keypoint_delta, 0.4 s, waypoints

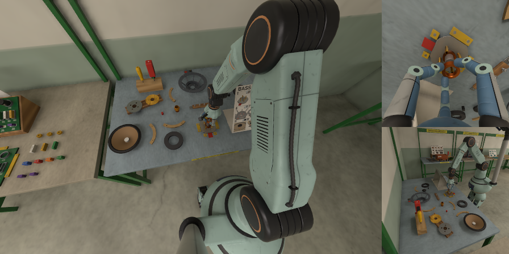R 119 668 411, 1 100 0, -19 0 98, 29, tips 0 -11 145, 25 14 146, -24 13 146. Base. Camera 751, 0 87 48, 100 0 0

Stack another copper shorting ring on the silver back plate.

R498510496497500517502499487t500504498i491496497m509497497 B500500500
